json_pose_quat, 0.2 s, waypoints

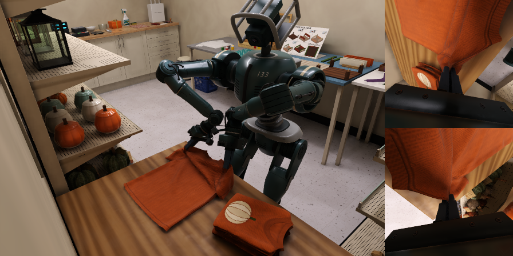R 351 -170 848, 43 -48 -76, 86 -4 51, 2. L 364 98 888, 51 26 -82, -86 5 -51, 3. Base. Camera 997 690 1551, -54 -69 -49, -76 64 -6
{"right": {"position": [0.351, -0.170, 0.848], "rotation": [0.343, 0.722, 0.600, 0.015], "gripper": 0.002}, "left": {"position": [0.364, 0.098, 0.888], "rotation": [0.284, -0.683, 0.667, -0.094], "gripper": 0.003}, "base": [0.000, 0.000, 0.000]}

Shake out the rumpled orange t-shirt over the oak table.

{"right": {"position": [0.345, -0.179, 0.843], "rotation": [0.335, 0.721, 0.606, 0.014], "gripper": 0.000}, "left": {"position": [0.359, 0.089, 0.880], "rotation": [0.283, -0.682, 0.669, -0.086], "gripper": 0.000}}
